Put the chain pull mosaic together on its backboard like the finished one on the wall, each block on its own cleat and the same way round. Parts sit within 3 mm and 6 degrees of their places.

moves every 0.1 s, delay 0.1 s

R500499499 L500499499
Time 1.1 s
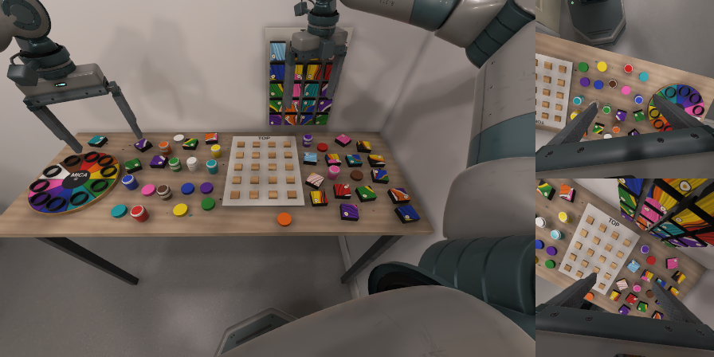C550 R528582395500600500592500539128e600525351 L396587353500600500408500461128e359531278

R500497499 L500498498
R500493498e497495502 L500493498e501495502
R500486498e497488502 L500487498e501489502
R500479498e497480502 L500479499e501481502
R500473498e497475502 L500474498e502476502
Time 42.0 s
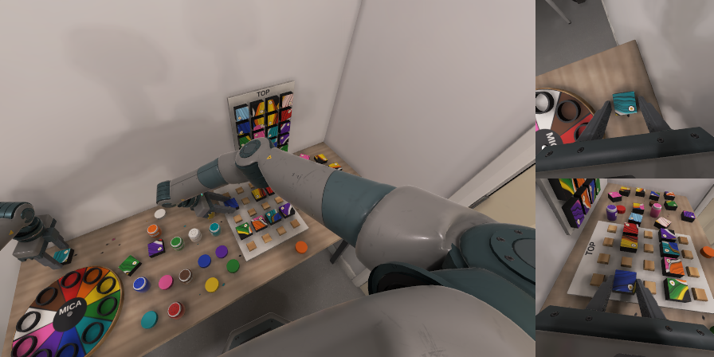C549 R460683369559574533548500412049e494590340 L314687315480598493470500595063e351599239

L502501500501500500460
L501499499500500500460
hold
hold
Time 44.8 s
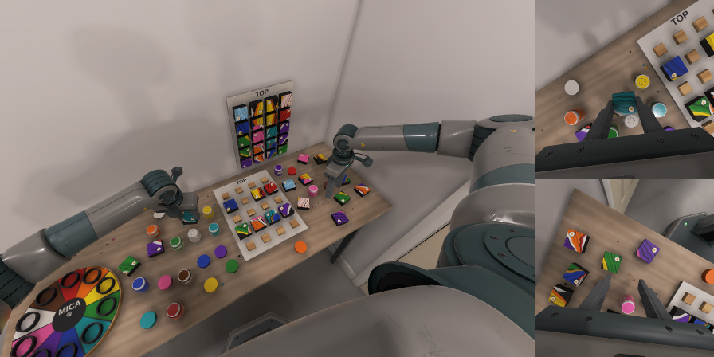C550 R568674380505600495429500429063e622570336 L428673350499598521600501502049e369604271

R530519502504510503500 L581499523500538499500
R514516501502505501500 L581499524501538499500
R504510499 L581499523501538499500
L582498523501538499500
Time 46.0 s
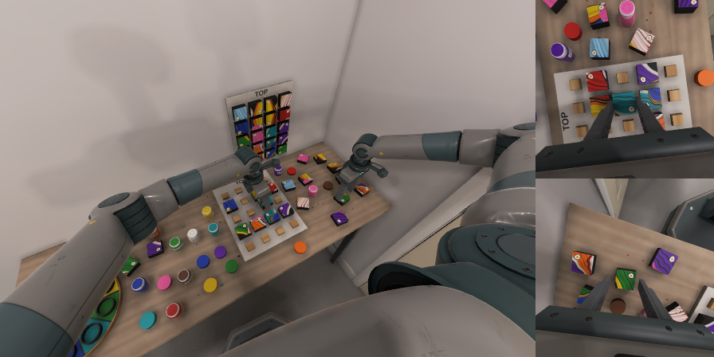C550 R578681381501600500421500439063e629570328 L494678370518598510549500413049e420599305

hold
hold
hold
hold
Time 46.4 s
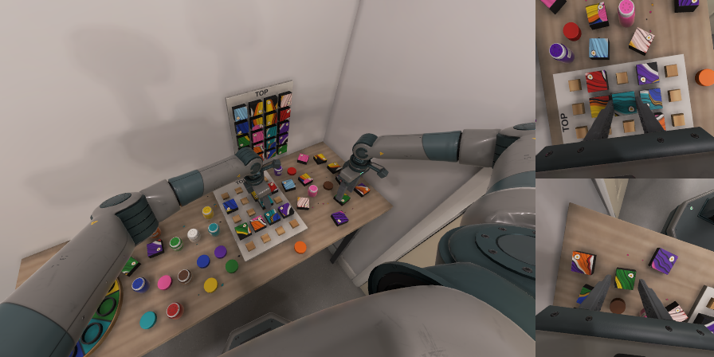C550 R578681381501600500421500439063e629570328 L494679370518598510548500412049e420599305

L498499498
R498498498 L497499497
hold
hold
hold
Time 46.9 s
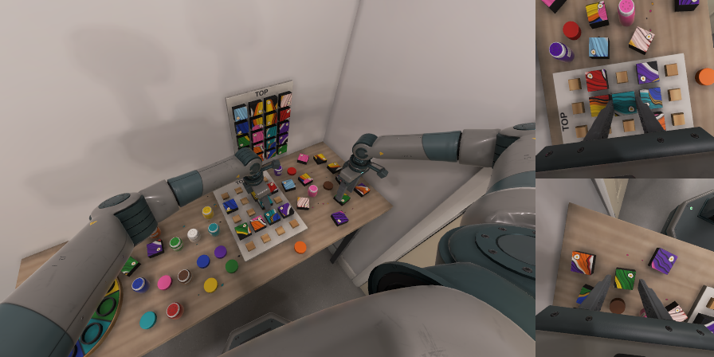C550 R578681380501600500421500439063e629570328 L493679370518598510548500412049e420600305

R499507499 L499505498
R498515500501499501500 L499512498
R499518499 L499516498
R499516499e493506506 L499514498
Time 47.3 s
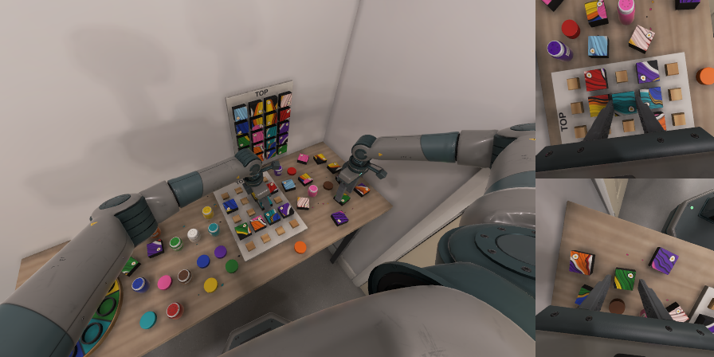C550 R578683381500600500421500438063e629571329 L493681369518598510548500412049e420600304

R500509499 L499509498
R499504499500500500460 L499505498500500500510
R499500499500500500460 L499502499499500500504
R499500499500500500460
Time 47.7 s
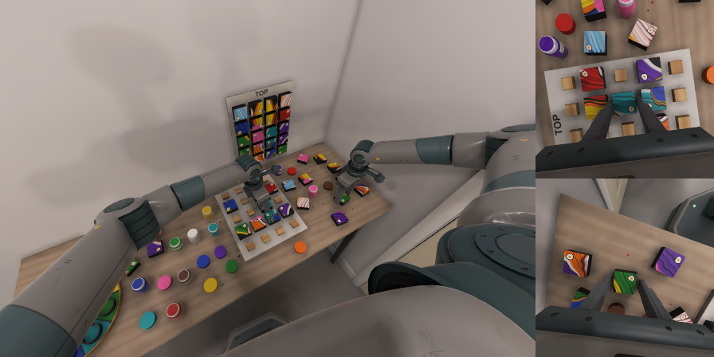C550 R578688381500600500422500438059e627572330 L493685369518598510548500412056e421602303

R500499499500500500490 L499501499500500500500
R500498499500500500490 L500498499
R500490499500500500490 L499491499
R498480498 L499483498
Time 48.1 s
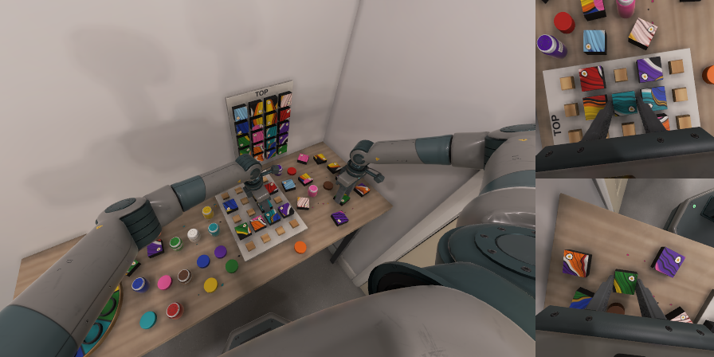C550 R578688381500600500422500438049e627572330 L493685369518598510548500412053e422602303

R491467496 L496472497500502500500
R479460493500501500500 L491467494500504499509
R459466489500502500500 L476472488500511499500
R441478485500503500500 L458483481501519498500
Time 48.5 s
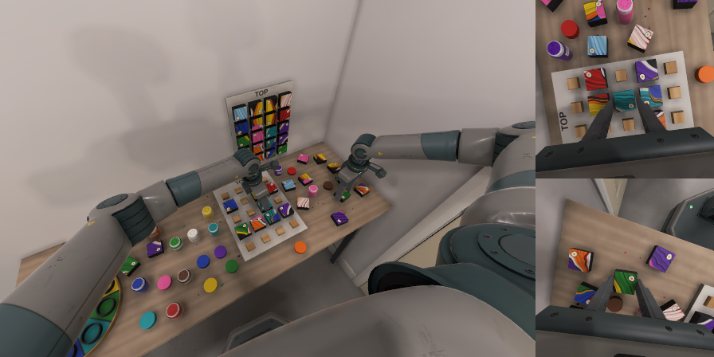C550 R575679380500600500421500438049e629569329 L492678369519598510546500411062e418599304

R425490482500503500500 L440492474501527497500
R418495480500503500500e459516534 L428497468500532496500
R415498479500503500500 L422498464500536496500
R416498479500503500500 L421499462500537496500
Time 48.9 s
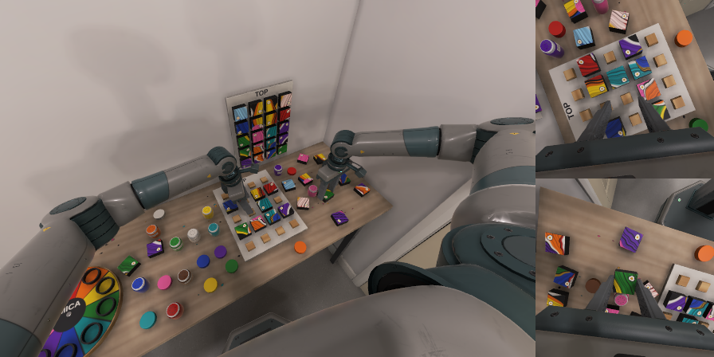C550 R552674375500600500419500441049e621572336 L475674361523597505520500402062e398596299

R416499478500504500500 L420499462499537496500
R416499479500504501500 L420499462498537496500
R415499479500503501500e432522529 L420499463498538496500
R415499479500503501500e428518527 L420499463498538496500
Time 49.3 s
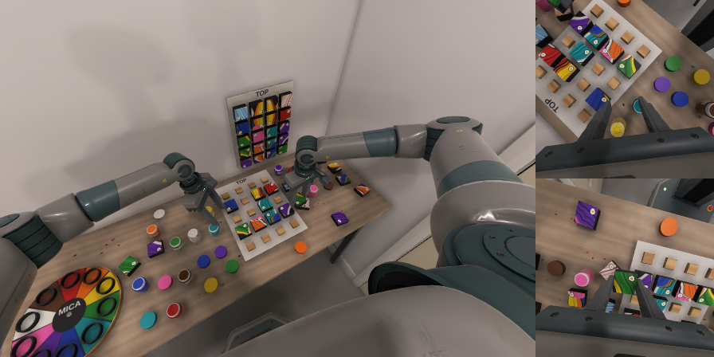C550 R524674368500600500417500445049e602580348 L448673349527596494476500403062e377593287

R415498479500503500500 L420499463497537496500
R416498479500504500500 L420499463497537497500
R417499479 L421500463497537497500
R420501480501503501500 L424503464497536498500
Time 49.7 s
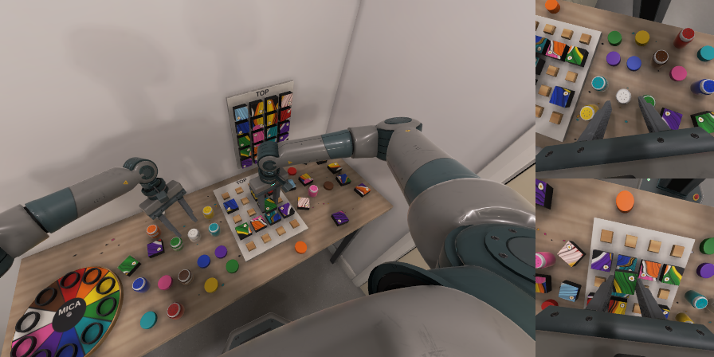C550 R495673361500600500415500448049e577586356 L420673336526594479437500423062e365589276

R432506482501503501500 L436510470497530498500
R449511487 L451516477497523499500
R470512492 L472518486498514500500
R486511496500501501500 L487516492
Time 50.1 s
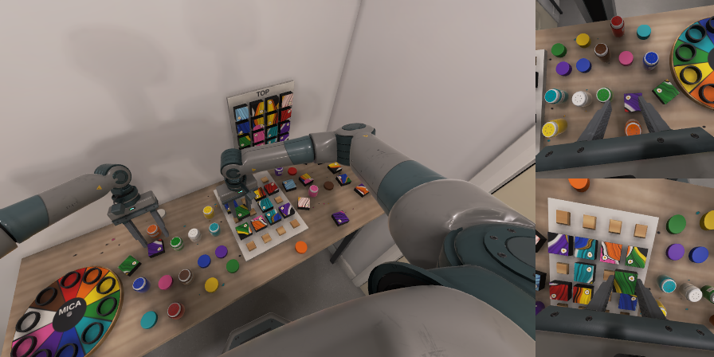C550 R470675355500600500413500451049e554592358 L398676326519593468413501451062e360587270

L497509497500503501500
hold
L501500500
hold
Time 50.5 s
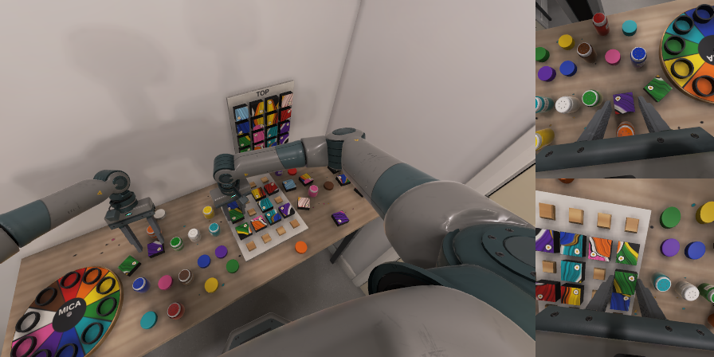C550 R466678354499600500412500452049e550594356 L394681324517593466410500457062e360588270

hold
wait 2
R502499500
L503498500
R502500500
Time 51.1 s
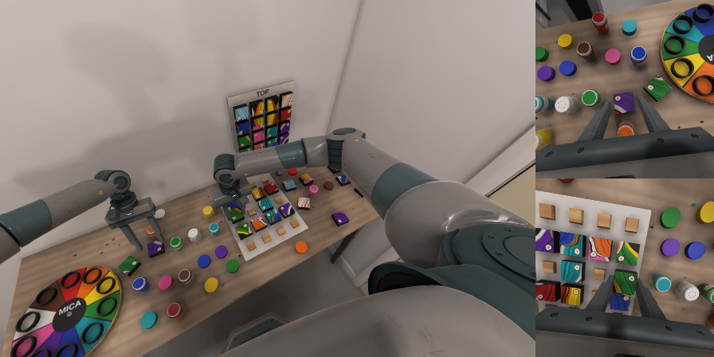C550 R466678354499600500412500452049e550594357 L394681324516593466410500457062e360588270

hold
hold
hold
R501505500500500499500 L502507499
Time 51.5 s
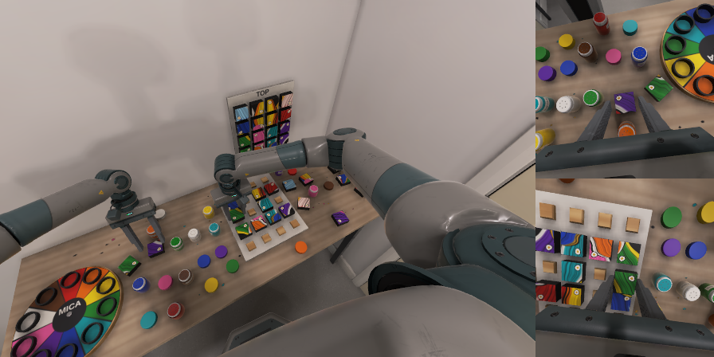C550 R467679354499600500412500452049e551594356 L394681324516593466410500457062e360588270

R501512500 L502515499
R501516500 L502519498
R501515500 L501516499501500500500
R501510500 L501510499
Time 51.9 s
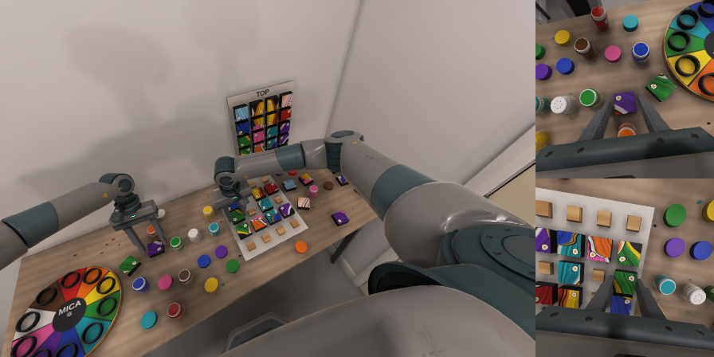C550 R467683355501600500412500452049e550596356 L394686324516593466410500457062e361591271

R501506499500500500511 L501504499501500500460
L501501499500500500460
L501500499500500500460
L501500499500500500490
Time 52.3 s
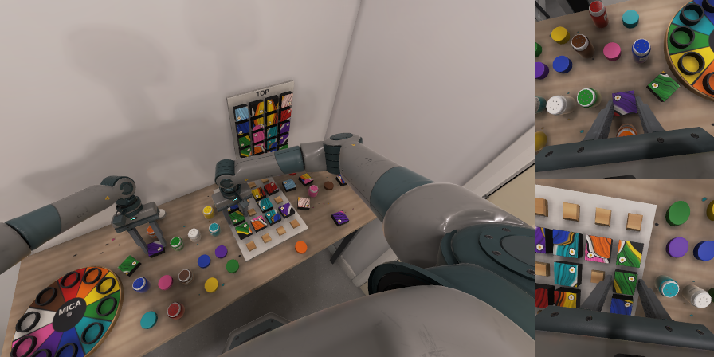C550 R467685355501600500412500452060e549597355 L395688324517593466410500457049e362592271

R501498500 L501498499500500500490
R501492500 L501491499500500500490
R501483500e500489505 L502481500
R503473501 L507467503500497500500
R508467503 L517459506500493500500
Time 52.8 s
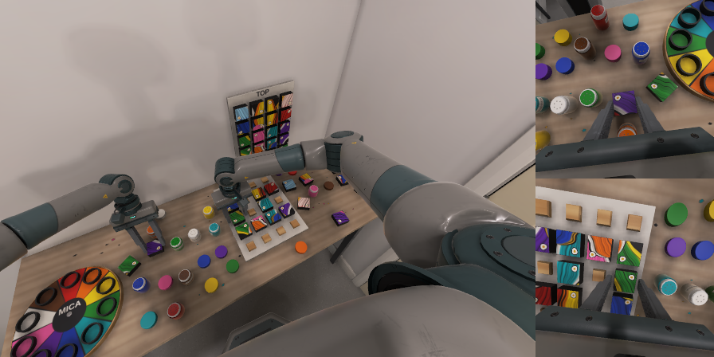C550 R467682355501600500412500452060e550596356 L395684324517593467410500457049e361591270

R522472512 L533466513500487500500
R537483522 L548478521500481500500
R554492533 L561490526499476500500
R564497539 L567496530500473500500
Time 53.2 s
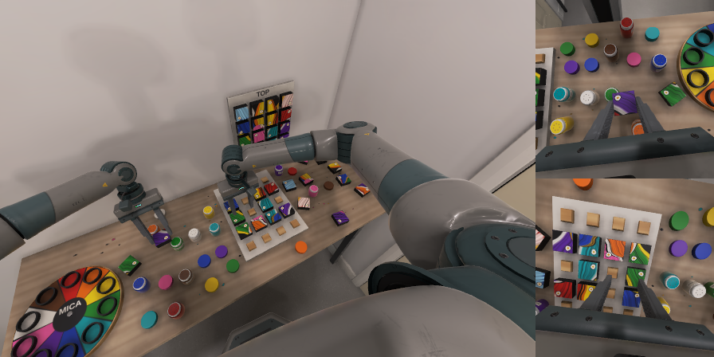C549 R475674360501600500412501452060e557590359 L406674330522593470418500442049e361587273

R570498543 L570498531500472500500
R571499543e556484493 L569499530500472499500
R571499543e552485491 L569498530501472499500
R571499543e548484490 L568499530501472499500
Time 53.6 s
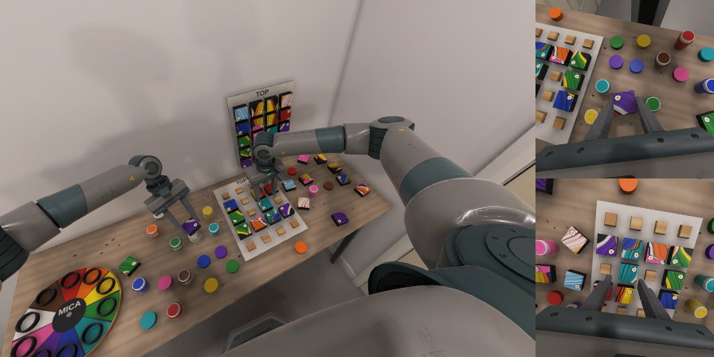C550 R498673375500600500412500452060e576585357 L429674340530593478442499419049e370591280

R571499543 L568499530501472500500
R571498543 L568499530500472500500
R571498543 L568498530500472500500
R571498543501501500500 L568498530501472499500
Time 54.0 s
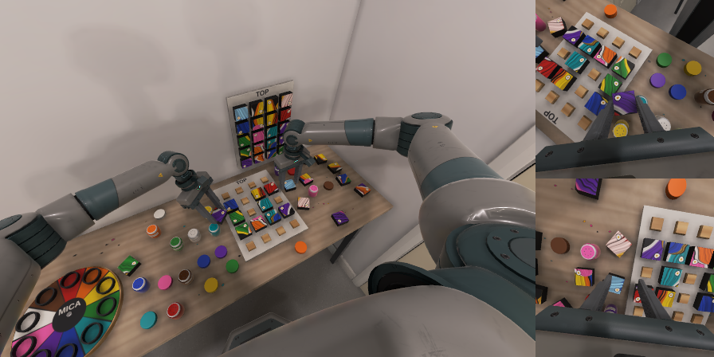C550 R523673390500600499412500452060e593580353 L453673351535593489472499404049e380595288

R571499543 L568498530501472499500
R571499543 L567499530501472500500
R570498543 L567499530501472500500
R570498543 L567499530501472500500
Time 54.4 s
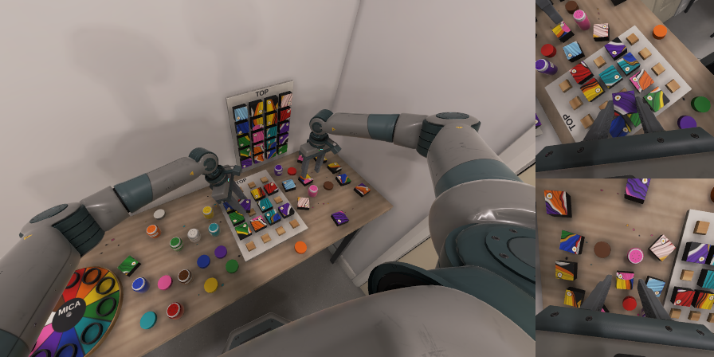C550 R547673406500600500412500452060e603577348 L477673363537593501505499400049e395597296

R569499542 L567499529501472500500
R567502540e492501505 L564501528501473500500
R556509534 L554506523501477500500
R543516526 L540511518501482500500
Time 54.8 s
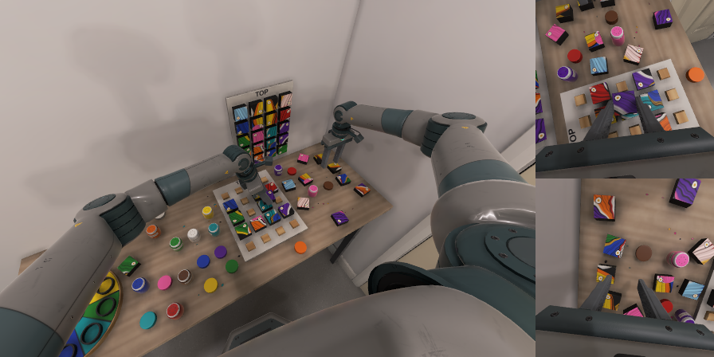C550 R571674421500600499412499453060e604576347 L499674373535593513537500407049e414599303

R524519515 L523512510
R511516507 L510510504501495500500
R501509501 L503506500
hold
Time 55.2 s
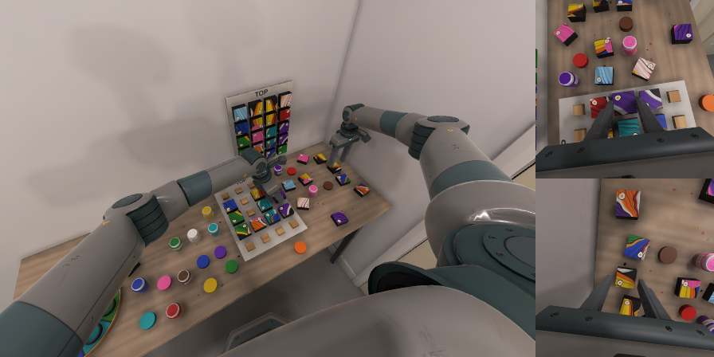C550 R579681426500600500412500452060e599580349 L508678377533593518548500412049e426601305

hold
hold
hold
hold
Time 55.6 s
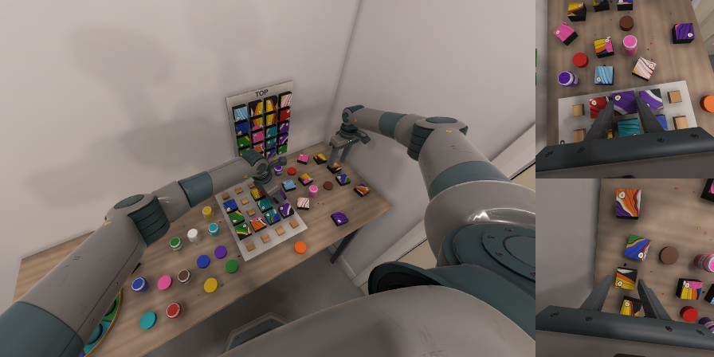C550 R580681426500600500412500452060e599581349 L508679377533593518548500412049e426601305

hold
hold
R498498498 L497498498
R497497498
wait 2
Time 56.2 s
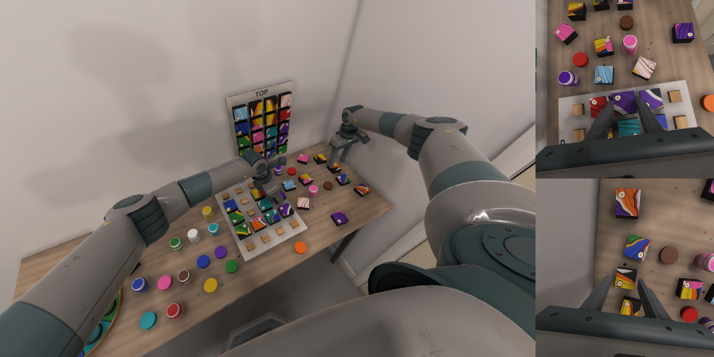C550 R579681426500600500412500453060e599581349 L507679377532593518548500412049e426601305

hold
R499506497 L499505498
R499513496 L499512497500499499500
R498517496 L500516497
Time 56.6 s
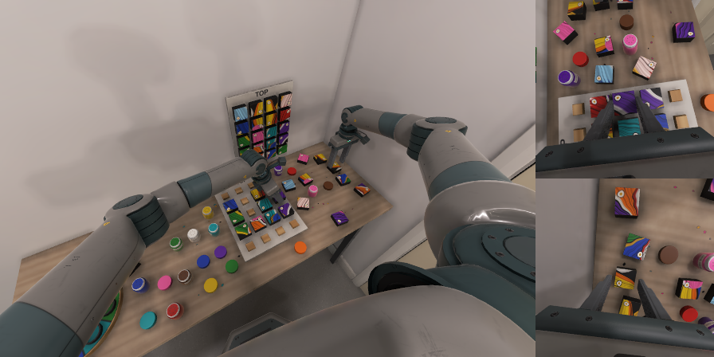C550 R579682426500600500412500452060e598581349 L507680377533593518548500412049e426601305

R499514497 L500515498
R499509497 L500510499
R500504498500500500460 L499506498500500500510
R499500499500500500460 L499501498500500501504
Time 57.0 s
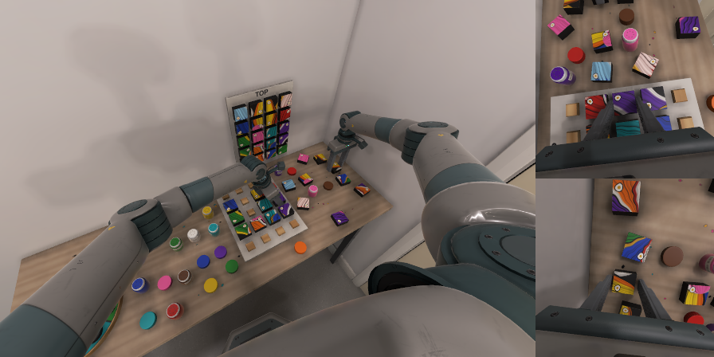C550 R579687426500600500412500453058e596584349 L507685377533592518549500413049e427604303

R499499499500500500460
R499499499500500500490
R499497498500500500490
R499490498500500500490 L500492499
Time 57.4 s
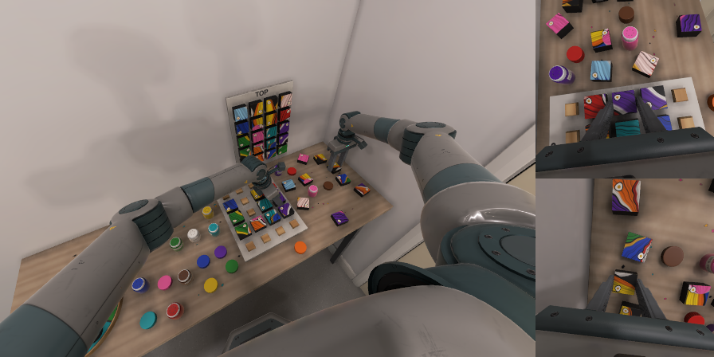C550 R579688426500600500412500453049e595584350 L507685377533593518549500413053e428604303

R499480498500501500500 L499483498
R493466496500503500500 L496472497
R485458493500506500500 L491466494500499500509
R470465489500511500500 L477472487499498501500
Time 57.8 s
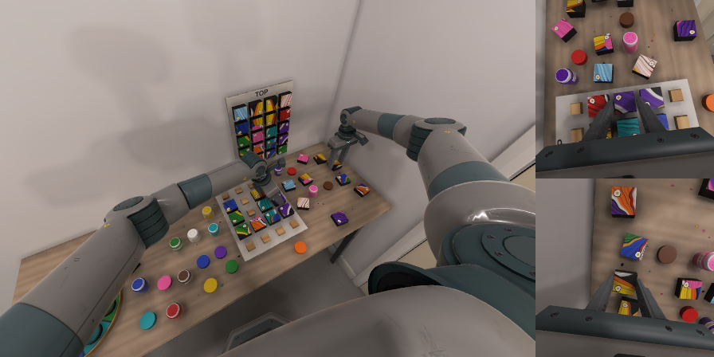C550 R577681425500600500411500454049e598581349 L507679376533593518549500413053e426602304

R457477485500516500500 L461482479498496502500
R445490482500521500500 L445493471497494504500
R440495480500523500500 L433497465497492504500
R438498479500524500500 L427499462496491505500
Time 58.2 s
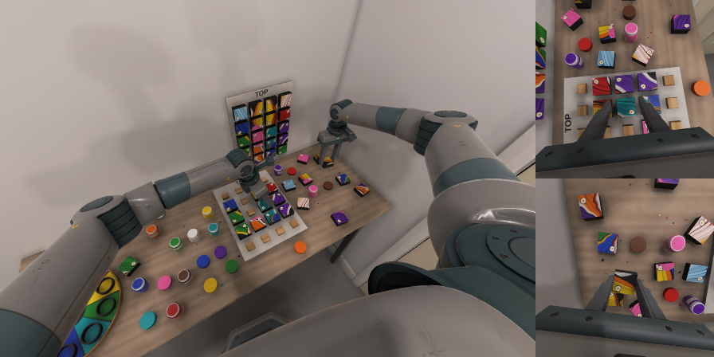C550 R563673421500600500404500473049e601577349 L493673369529594518554500416062e412599302

R438498479500524501500 L425500460496491505500
R439498479500524501500 L426500460496491505500
R438499479500525501500e472504512 L425500460495491505500
R438499479500525500500e468505513 L425500460495491505500
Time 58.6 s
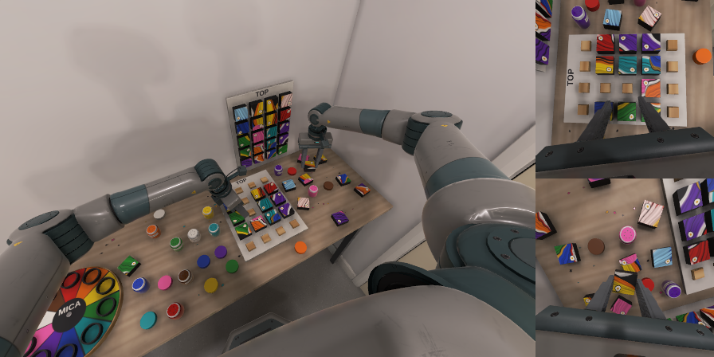C550 R542673414500600500400500501049e596578352 L468673356521596518563500422062e390599293

R437498480500524500500 L425500460495491505500
R437498479499524500500 L425500460495492505500
R438499479499524500500 L425500460495491505500
R439499479500524500500 L426499460495491504500e456485458
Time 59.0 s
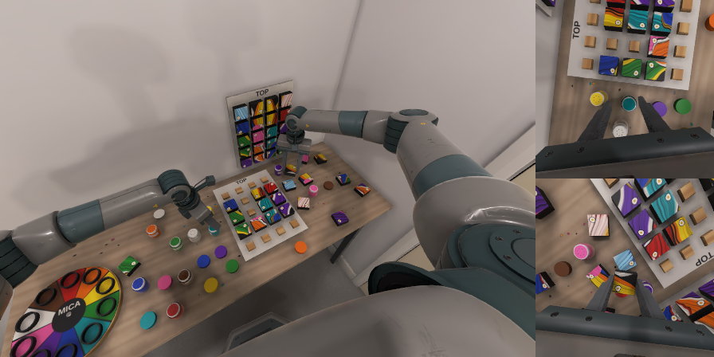C550 R520673407500600500405500530049e586579356 L442673343514598514570500429062e372596279

R438499479500524500500 L426499460495491504500e458483456
R438498480500524500500 L425499460495491504500
R438498480500525500500 L425500460494491504500
R438499480501525500500 L425500460494491504500
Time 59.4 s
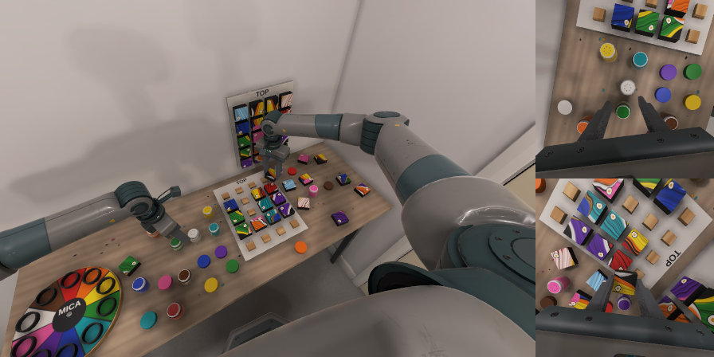C550 R499673401500600499417501556049e572583359 L417674329508599510578500437062e356591263

R439499479501524500500 L426500461494492504500
R440500480500524500500 L428501461495492504500
R442501481500523501500 L431503462495492504500e479482459
R451506484500519501500 L441510468496493503500e486489467
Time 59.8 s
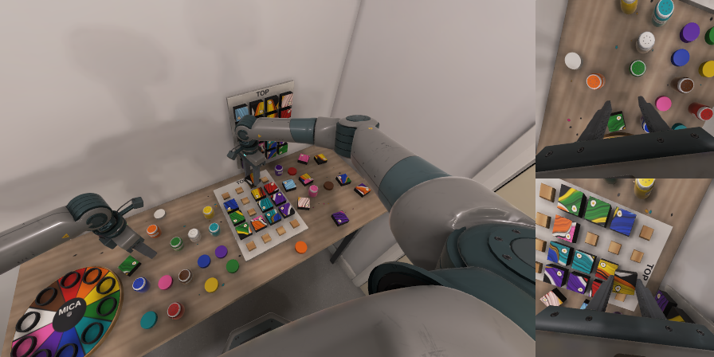C550 R478673394500600499437501578049e556586360 L391674316503600504584499445062e346585246

R463511487501515501500 L455517476496494503500e492496478
R479513492 L474520485
R491511496500505500500 L488517493
R498506499 L498510498
